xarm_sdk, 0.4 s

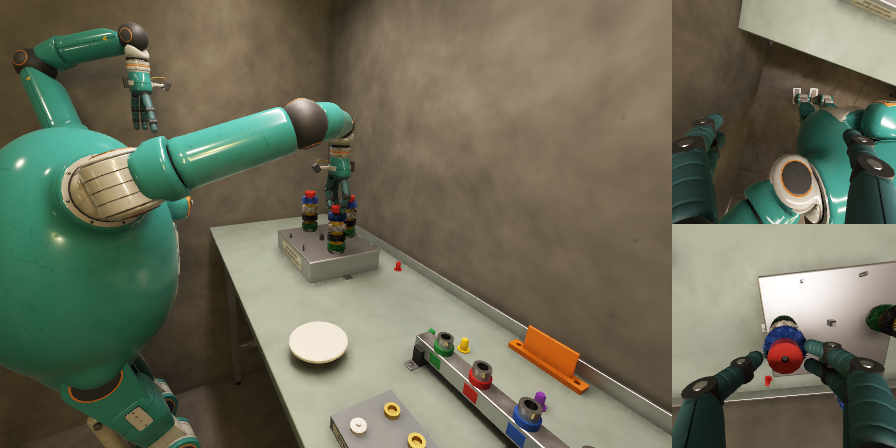R 569 -176 220, 0 1 -100, 31 95 1, 45, tips 0 -32 146, 12 30 146, -12 30 146. L 189 266 427, 0 0 -100, 0 -100 0, 126, tips 0 75 145, 12 -74 147, -12 -74 147. Base. Camera -78 -863 489, 65 69 -33, 74 -67 3
right.set_servo_cartesian([569.1, -176.1, 219.6, 179.5, -0.1, 162.2])
right.set_gripper_position(300)
right.move_thumb(0.0, -31.7, 145.5)
right.move_index(11.5, 30.0, 146.3)
right.move_middle(-11.5, 30.0, 146.2)
left.set_servo_cartesian([189.4, 265.9, 427.0, 179.8, 0.0, 0.0])
left.set_gripper_position(850)
left.move_thumb(0.0, 75.1, 145.4)
left.move_index(11.5, -74.0, 146.6)
left.move_middle(-11.5, -74.0, 146.5)
base.move(0.0, 0.0, 0.0)

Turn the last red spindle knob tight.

right.set_servo_cartesian([569.0, -176.0, 219.1, 179.7, 0.3, 213.5])
right.set_gripper_position(302)
right.move_thumb(0.0, -32.3, 145.2)
right.move_index(11.5, 30.3, 146.4)
right.move_middle(-11.5, 30.1, 146.1)
left.set_servo_cartesian([189.4, 265.8, 427.0, 179.8, 0.0, 0.0])
base.move(-0.1, -0.1, 0.0)
